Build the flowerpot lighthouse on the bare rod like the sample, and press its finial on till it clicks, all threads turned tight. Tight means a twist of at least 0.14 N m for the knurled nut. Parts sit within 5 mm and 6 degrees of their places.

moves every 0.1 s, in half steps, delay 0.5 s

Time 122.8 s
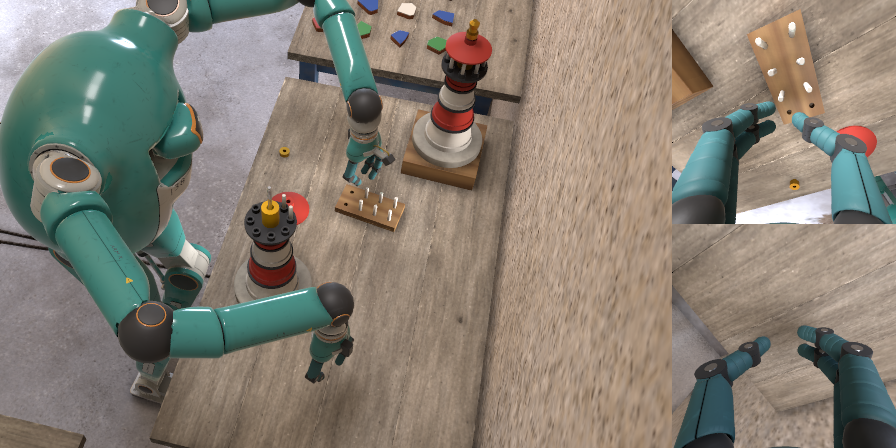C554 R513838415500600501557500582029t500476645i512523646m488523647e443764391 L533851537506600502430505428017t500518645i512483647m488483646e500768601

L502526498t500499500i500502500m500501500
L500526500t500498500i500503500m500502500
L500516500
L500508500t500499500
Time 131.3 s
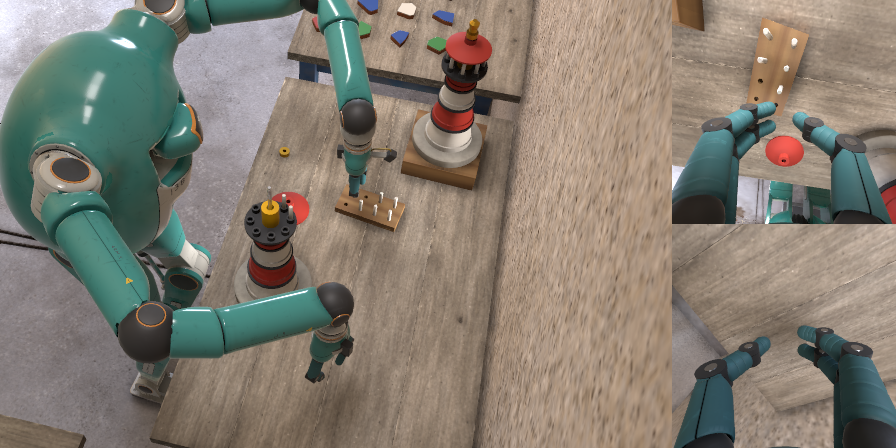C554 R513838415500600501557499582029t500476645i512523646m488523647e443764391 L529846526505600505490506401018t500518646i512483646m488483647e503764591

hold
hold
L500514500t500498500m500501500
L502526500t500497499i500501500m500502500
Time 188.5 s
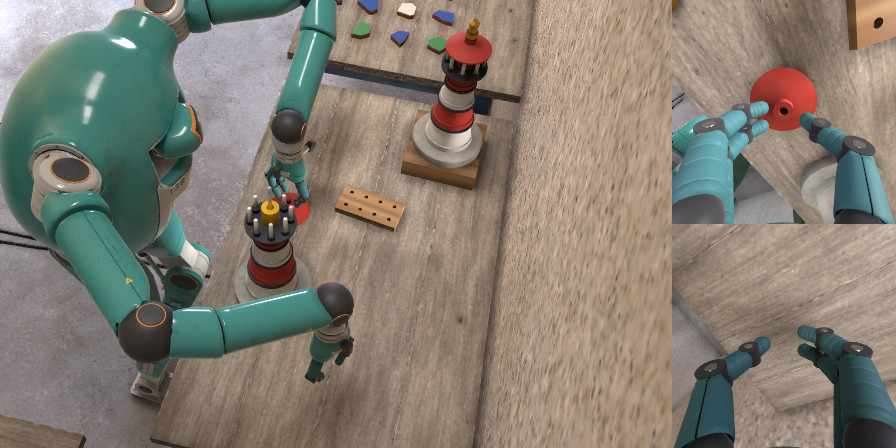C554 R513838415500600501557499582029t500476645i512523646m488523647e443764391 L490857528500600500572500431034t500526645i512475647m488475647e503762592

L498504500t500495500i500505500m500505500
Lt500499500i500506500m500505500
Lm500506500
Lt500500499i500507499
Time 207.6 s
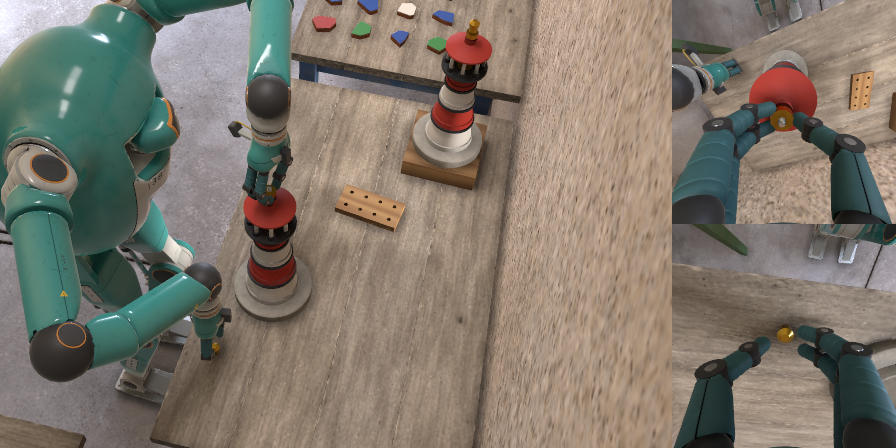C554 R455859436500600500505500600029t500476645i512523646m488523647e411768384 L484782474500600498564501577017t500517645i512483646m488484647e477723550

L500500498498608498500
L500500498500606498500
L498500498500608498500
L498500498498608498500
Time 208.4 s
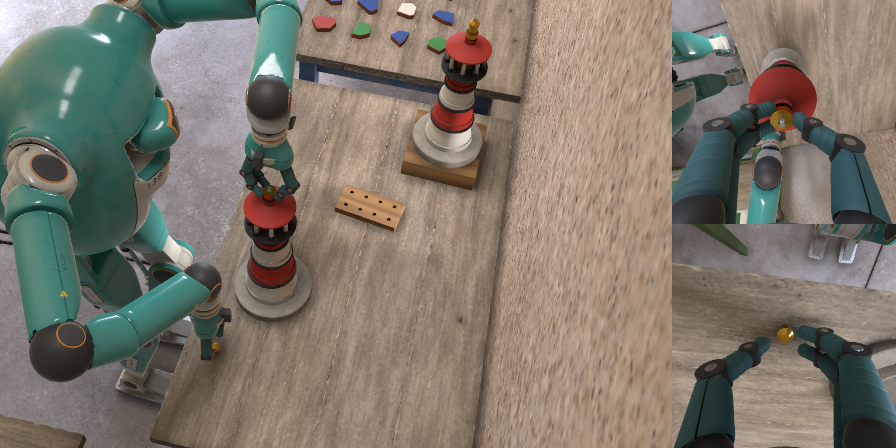C554 R455859436500600500505500600029t500476645i512523646m488523647e411768384 L484782473499600499576500435017t500517645i512483646m488484647e481732549

L498500502498608498500
L498500502498608498500
L500500502500608498500e502508498
L500500502500608498500
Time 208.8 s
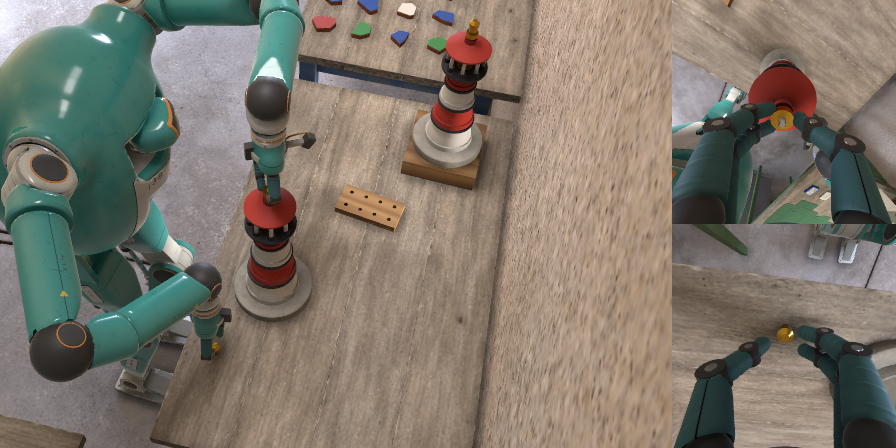C554 R455859436500600500505500600029t500476645i512523646m488523647e411768384 L483782473500600498506498400017t500517646i512483646m488484647e483736549

L500500502500608500500
L499500504498608500500
L499500504498608498500e501496506
L502500502498608498500e497488506
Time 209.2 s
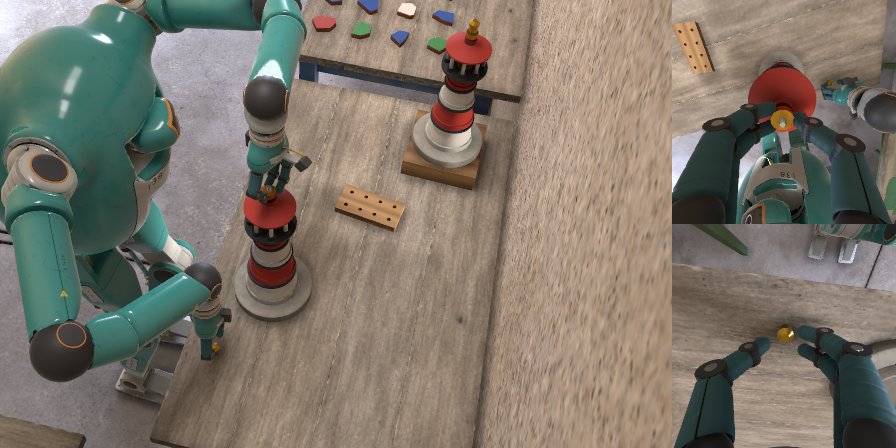C554 R455859436500600500505500600029t500476645i512523646m488523647e411768384 L483782473500600498432499427017t500518646i512483646m488484646e484739548

L502500502500608498500
L502500502500608498500
L502502502500608500500
L504500503498606500500
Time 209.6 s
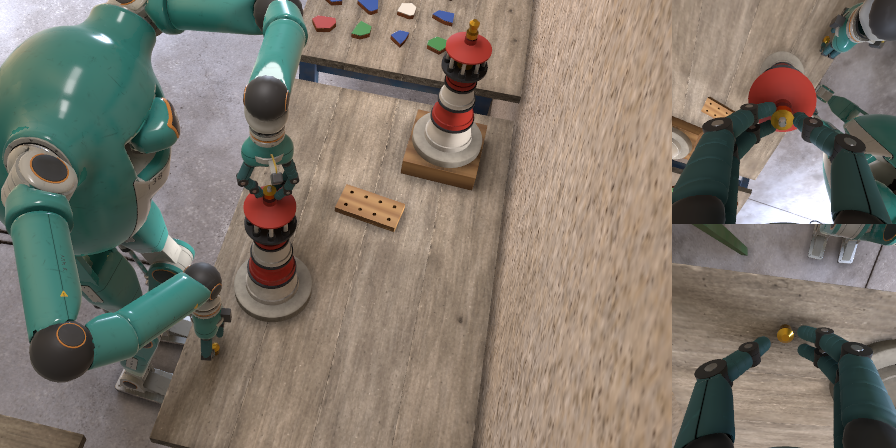C554 R455859436500600500505500600029t500476645i512523646m488523647e411768384 L483782474499600498400499499017t500518646i512483646m488484646e485741549

L504500503498594498500
L502500502498580498500
L503500505500566500500e508538491
L503500505500540500500e508544491
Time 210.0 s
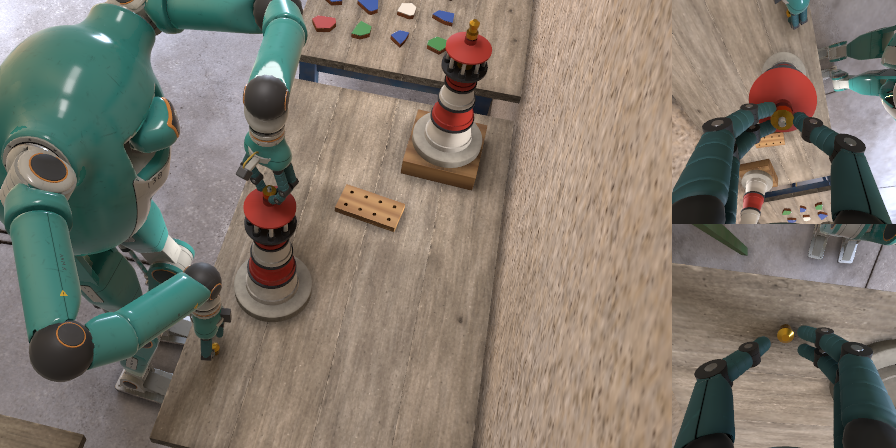C554 R455859436500600500505500600029t500476645i512523646m488523647e411768384 L483782474500600499430501571017t500517646i512483646m488484646e485742548

L503500505
hold
hold
L500500500500500500500i500512496m500508498
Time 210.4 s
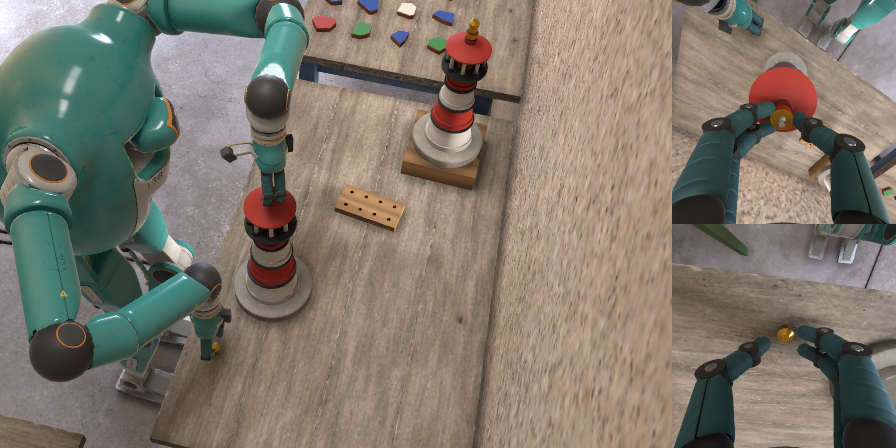C554 R455859436500600500505500600029t500476645i512523646m488523647e411768384 L483782474499600498489502599016t500517645i512483647m488485646e486747547

hold
hold
hold
L500500502500494500500t500492497i500510496m500507497
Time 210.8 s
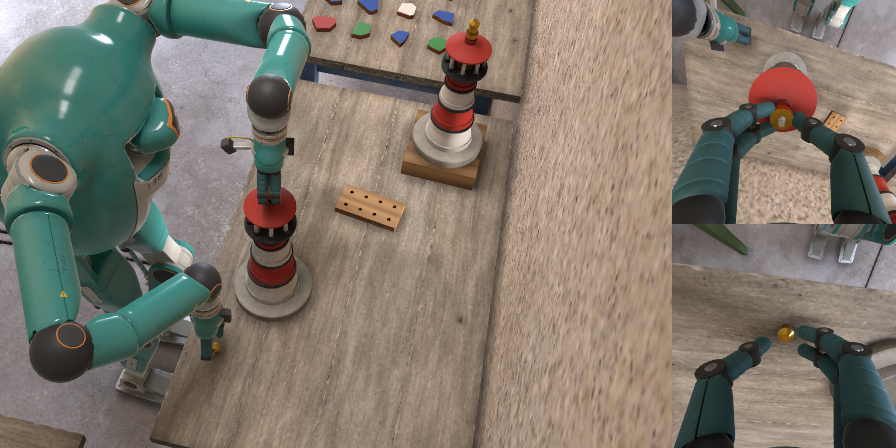C554 R455859436500600500505500600029t500476645i512523646m488523647e411768384 L483782475499600498501502600016t500516645i512482647m488485646e486749547

L500500502502484498500t500497499i500504499m500503499e497482504
L498500502502446500500t500501500i500499500m500499500e494454513
L498500502502408500500t500502500i500498500m500498500
L498500500502390502500t500503500i500497500m500497500e494472509
L498502500500388502500t500503500i500497500m500498500
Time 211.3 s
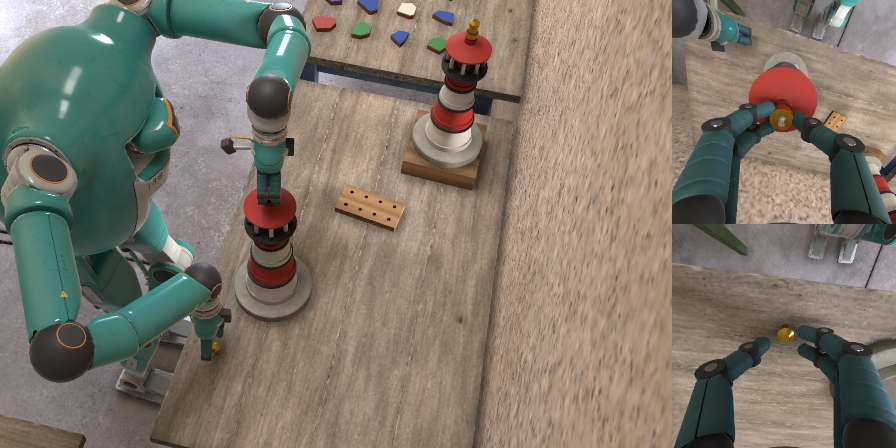C554 R455859436500600500505500600029t500476645i512523646m488523647e411768384 L483782474499600498501502600016t500516645i512482647m488484647e486749547

L498498500500388500500i500498500
L498498498502390502500t500502500i500499500m500498500
L498500498502390502500i500501500
L499500496500390502500
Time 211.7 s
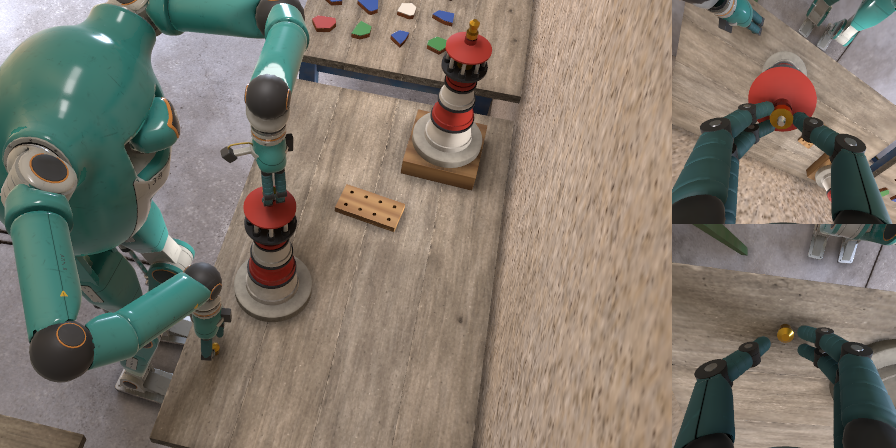C554 R455859436500600500505500600029t500476645i512523646m488523647e411768384 L483783474500600499455501589020t500518645i512480647m488482647e485742548

L498500498500388502500
L500500498502388502500
L500500498502390502500
L501500496502390500500
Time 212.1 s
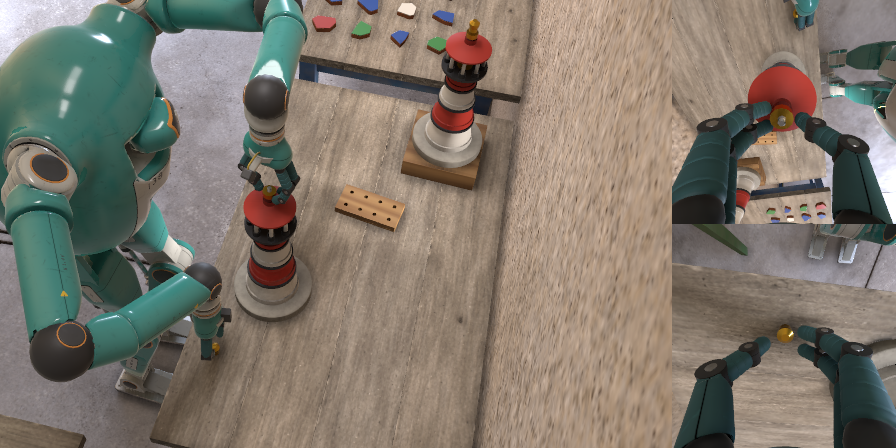C554 R455859436500600500505500600029t500476645i512523646m488523647e411768384 L483783474499600499401500517025t500521646i512478647m488480647e484739549

L502500498502388500500e489474502
L502500498500388502500
L502498500500390502500
L502500500502390502500
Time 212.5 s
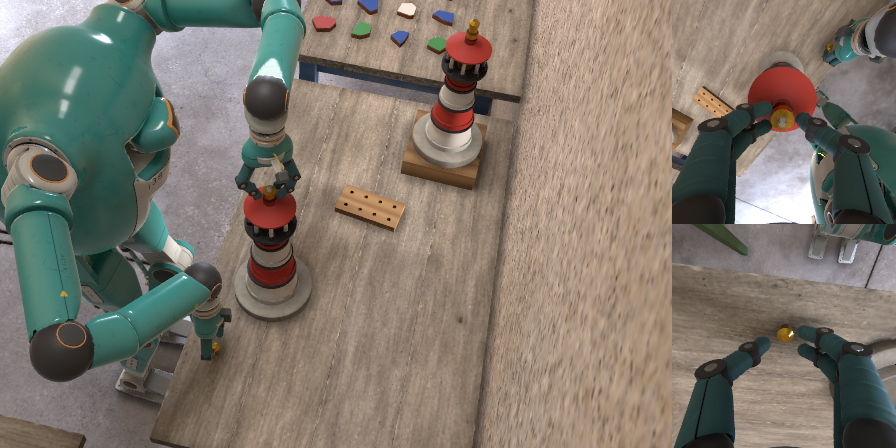C554 R455859436500600500505500600029t500476645i512523646m488523647e411768384 L483783474499600498415498447026t500522645i512479647m488479647e483736549

L502500498502390502500
L502500500502388502500
L502500500502388502500
L502500500502390502500
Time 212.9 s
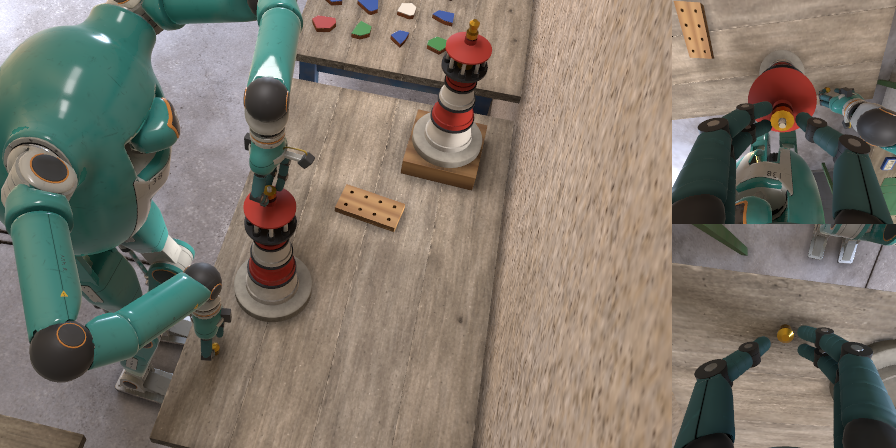C554 R455859436500600500505500600029t500476645i512523646m488523647e411768384 L483783473499600498482498402026t500522645i512479647m488479647e481731549

L502500500502390500500
L502498502502388500500
L500500502502388502500
L500500502500390502500e482470501
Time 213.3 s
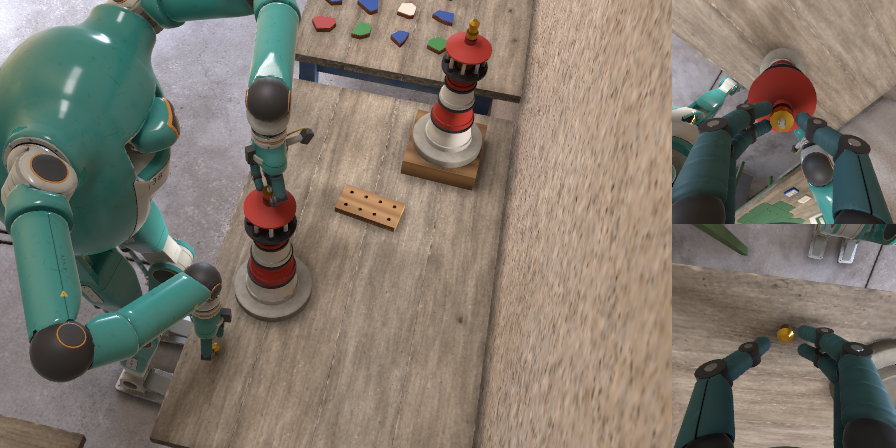C554 R455859436500600500505500600029t500476645i512523646m488523647e411768384 L483783473499600498561499421026t500522645i512479647m488479647e479727549

L500500502500390502500
L499500504502390502500
L497500504502388502500
L498500502502396502500
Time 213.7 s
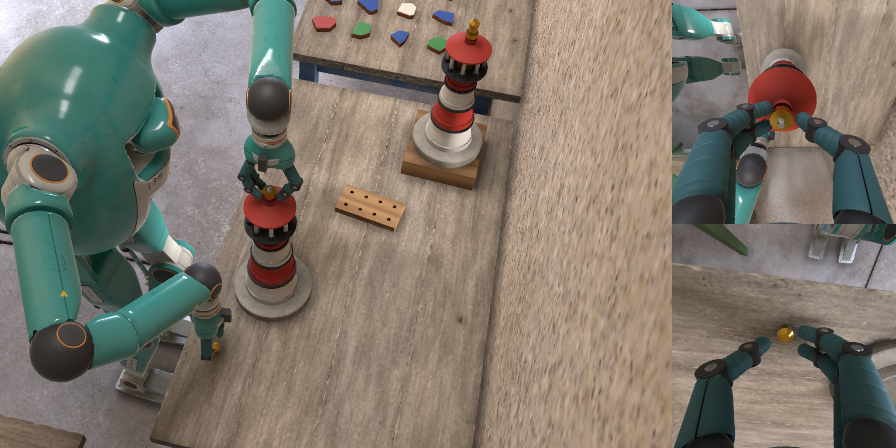C554 R455859436500600500505500600029t500476645i512523646m488523647e411768384 L484782474500600499600500491026t500522645i512479647m488479647e477723549

L498500500502434502500
hold
hold
hold
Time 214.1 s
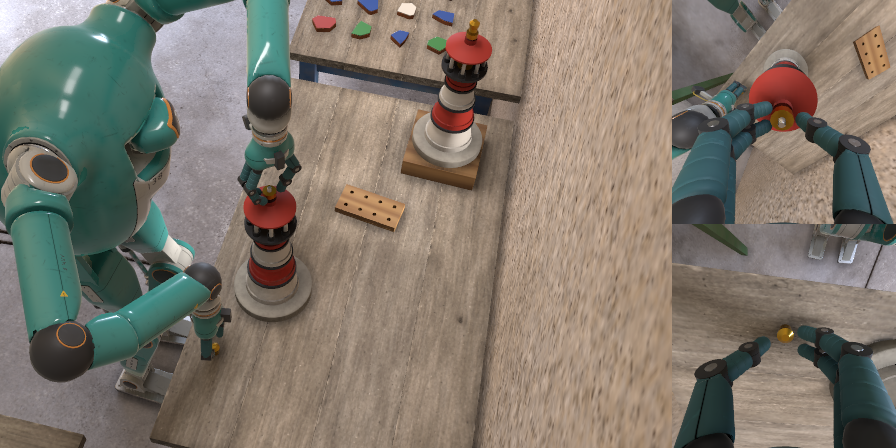C554 R455859436500600500505500600029t500476645i512523646m488523647e411768384 L484783474499600498574502567026t500522645i512479647m488479647e472717549

L502500500500506500500t500495500i500505500m500506500
L502500500498518500500
L502500500498554498500t500495500i500505500m500506500
L502500500498590498500t500500499i500501500m500506500
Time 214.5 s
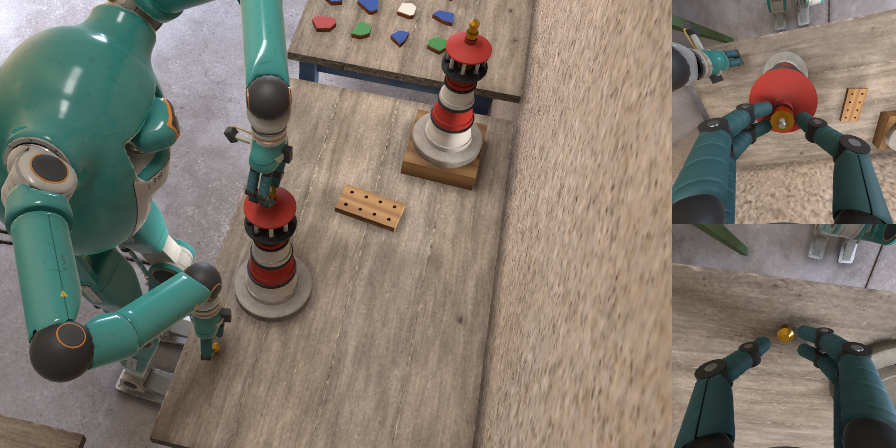C554 R455859436500600500505500600029t500476645i512523646m488523647e411768384 L484783474499600499542502591026t500522645i512479647m488479647e471715549

L502500498500604498500t500496498i500505498m500503498
L502500498498608498500t500493497i500507497m500505497
L500500500498610498500t500490496i500510496m500506496
L500500500498610498500t500492497i500509497m500505498
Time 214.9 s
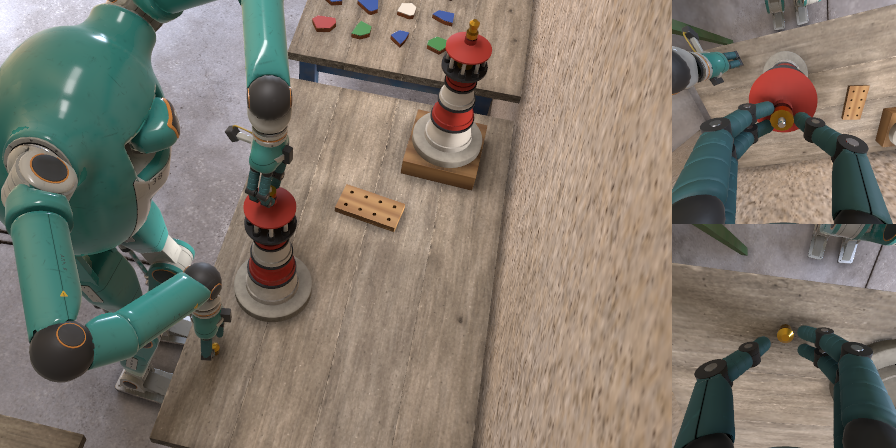C554 R455859436500600500505500600029t500476645i512523646m488523647e411768384 L484783474499600498552502585019t500519646i512482647m488483647e472716549

L500500500500608498500t500491497i500509497m500506498
L500498500498610498500i500509497m500507498
L500498500498610498500e508516499
L500500500498610498500
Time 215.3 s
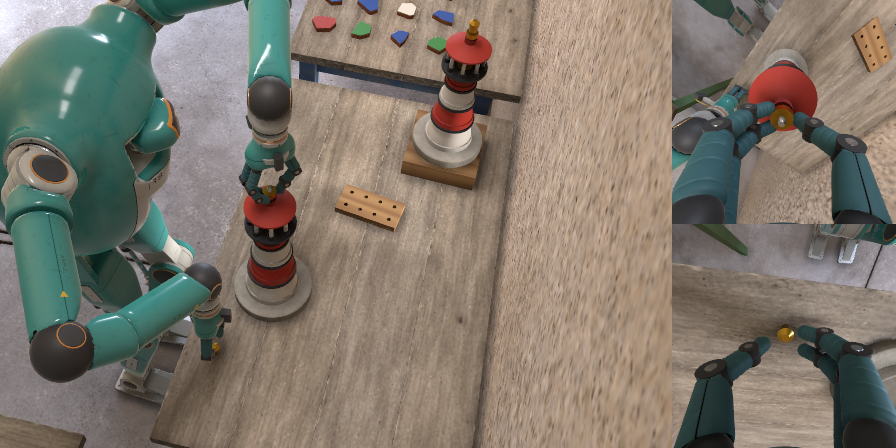C554 R455859436500600500505500600029t500476645i512523646m488523647e411768384 L484783474499600498597501524016t500517645i512482647m488485646e476722550

L500500500498608498500
L500500502498610498500
L500500502498610498500
L502500500500608498500
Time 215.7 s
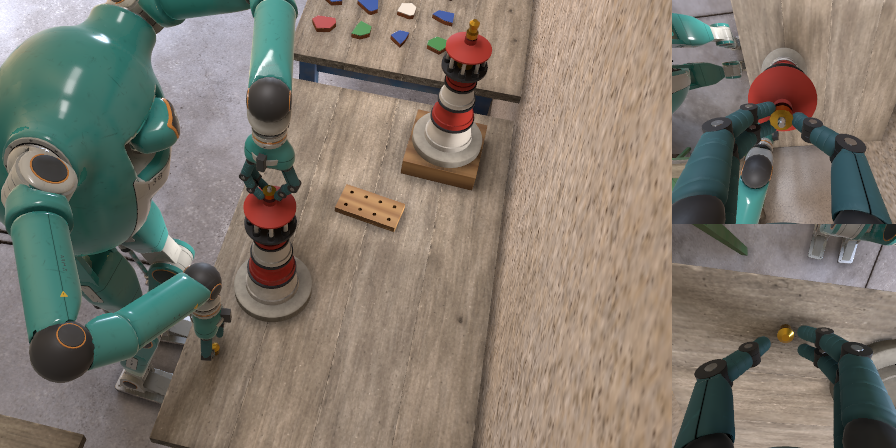C554 R455859436500600500505500600029t500476645i512523646m488523647e411768384 L484783473499600498584500445015t500516645i512483646m488485646e479727550

L502500502498610498500
L500500502498610498500
L502500502498610498500
L502500502498608498500
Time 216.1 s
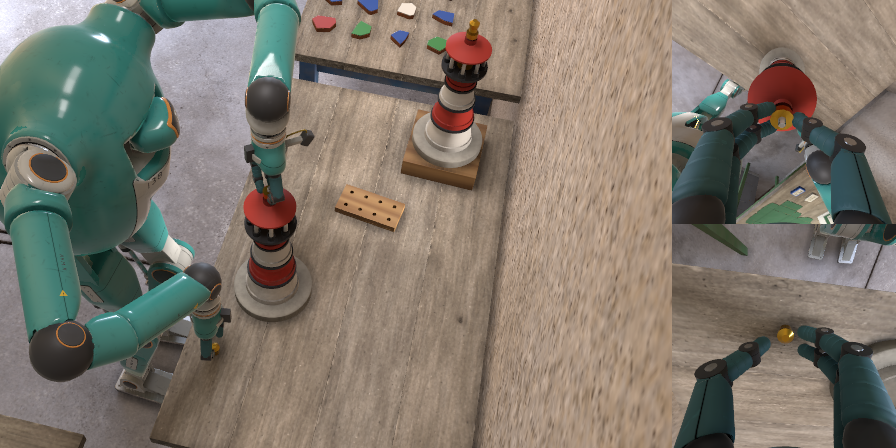C554 R454859436500600500505500600029t500476645i512523646m488523647e411768384 L483783473499600498517498402015t500517645i512483646m488486646e481731549

L502500502498608498500e504508501
L502500502498610498500
L502500502498610498500
L502500500500610498500
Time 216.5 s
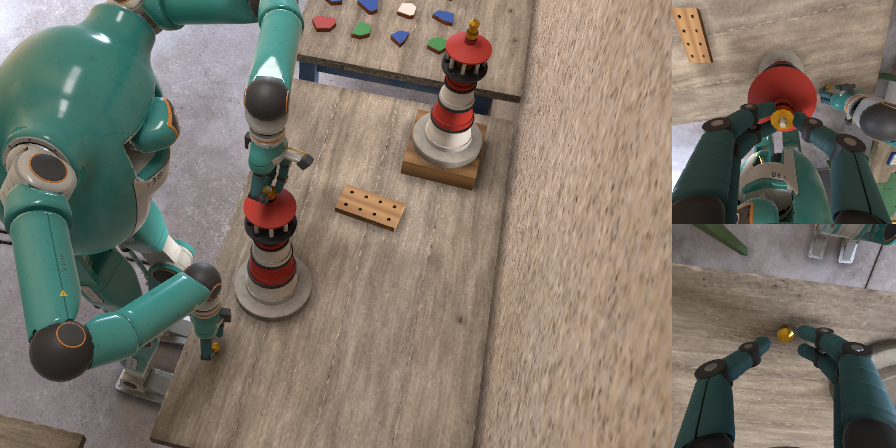C554 R455859436500600500505500600029t500476645i512523646m488523647e411768384 L483783474499600498440498420015t500517645i512483646m488486646e483736549

L502500500500610498500
L502500502498608498500
L502500502498610498500
L504500503500610498500
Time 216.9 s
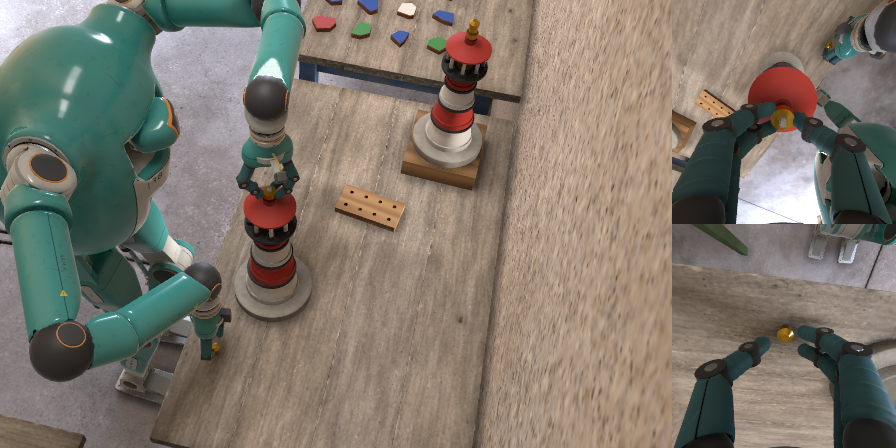C554 R455859436500600500505500600029t500476645i512523646m488523647e411768384 L483783474499600498401499489015t500517645i512483646m488486646e484739549

L504500501500610498500
L504500501498602500500
L502500502498564500500
L502500502500524500500
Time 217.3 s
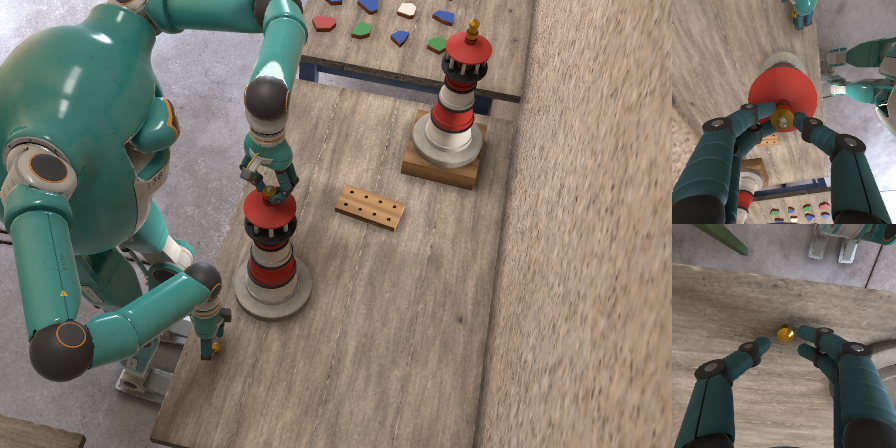C554 R455859436500600500505500600029t500476645i512523646m488523647e411768384 L483783474500600498424501565015t500517645i512483646m488486646e485742549

hold
hold
L500500502500492500500t500493498i500508498m500504499
L500500502500480500500t500498499i500503499m500502499
